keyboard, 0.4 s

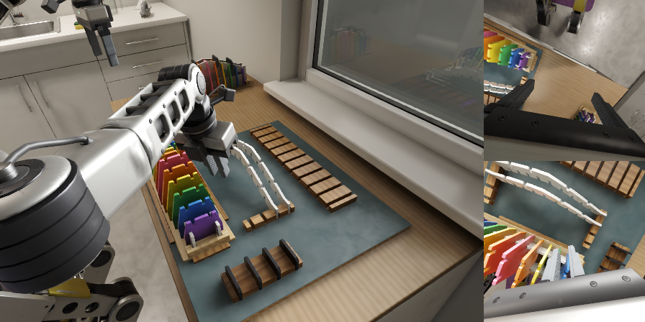R -69 386 470, 17 97 17, 90 -8 -43, 16. L -371 234 774, 0 100 0, -64 0 77, 110. Base. Camera 528, -3 61 79, 100 5 0

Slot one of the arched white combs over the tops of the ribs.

R> d21 w49 k6 q22 j2
